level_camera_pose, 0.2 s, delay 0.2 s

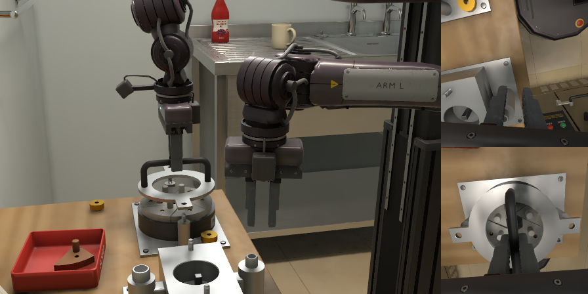R -82 362 963, 0 100 0, -22 0 98, 11. L 63 373 759, 0 100 0, 100 0 -8, 20. Base. Camera 490, 0 32 95, 100 0 0
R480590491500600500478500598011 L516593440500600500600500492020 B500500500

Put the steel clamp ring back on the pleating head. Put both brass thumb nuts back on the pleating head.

R479595491500600500478500598000 L512594445500600501581500559041
